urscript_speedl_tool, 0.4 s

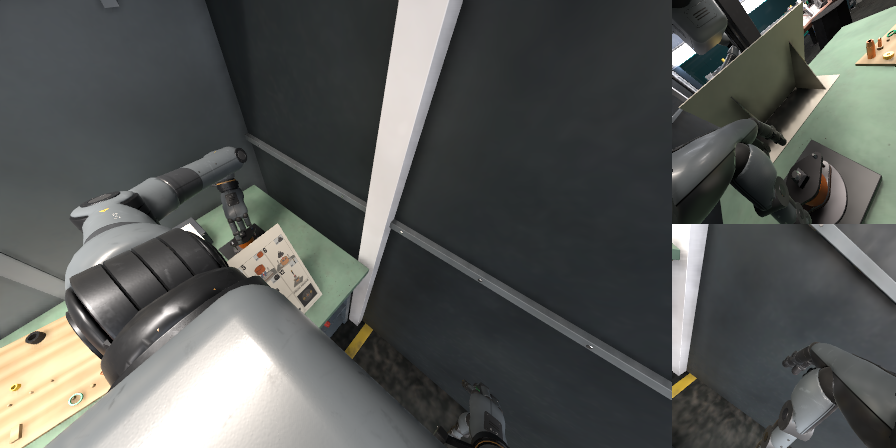R 308 711 -16, 0 100 1, 64 -1 77, 96, tips 17 -13 122, 29 106 123, 6 107 125, -18 107 121. L -332 617 472, -2 100 -2, -45 1 89, 62, tips 17 6 123, 29 -101 124, 6 -44 75, -13 -40 66. Base. Head 40 52. Camera 1545, 0 78 62, 100 0 0

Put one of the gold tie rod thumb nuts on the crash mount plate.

speedl(in_tool([0.000, 0.000, 0.000, 0.00, 0.00, 0.00]), a=5) # right
rq_move(0) # right
set_thumb([0.000, 0.000, 0.000]) # right
set_index([0.000, 0.000, 0.000]) # right
set_middle([0.000, 0.000, 0.000]) # right
set_ring([0.000, 0.000, 0.000]) # right
speedl(in_tool([0.000, 0.000, -0.005, 0.00, 0.00, 0.00]), a=5) # left
rq_move(71) # left
set_thumb([-0.001, -0.002, 0.000]) # left
set_index([-0.001, -0.002, 0.001]) # left
set_middle([0.000, 0.000, 0.000]) # left
set_ring([0.000, 0.000, 0.000]) # left
set_base([0.000, 0.000, 0.000])
set_head([0.00, 0.00])
